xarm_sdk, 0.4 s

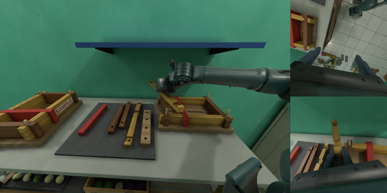R 546 -309 1013, 78 -7 -63, -10 -100 -1, 23. L 401 422 1156, 0 -1 -100, -94 34 0, 110. Base. Camera 113 -36 1239, 81 -34 -47, -39 -92 0
right.set_servo_cartesian([545.5, -309.3, 1013.3, -179.4, -51.3, -6.0])
right.set_gripper_position(182)
left.set_servo_cartesian([400.6, 422.3, 1155.5, -179.8, -0.5, -109.7])
left.set_gripper_position(850)
base.move(0.0, 0.0, 0.0)

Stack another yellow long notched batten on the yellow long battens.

right.set_servo_cartesian([520.9, -410.6, 1008.8, -179.0, -51.3, 0.9])
right.set_gripper_position(2)
left.set_servo_cartesian([400.6, 422.2, 1155.8, -179.8, -0.4, -109.7])
base.move(0.0, 0.1, 0.0)
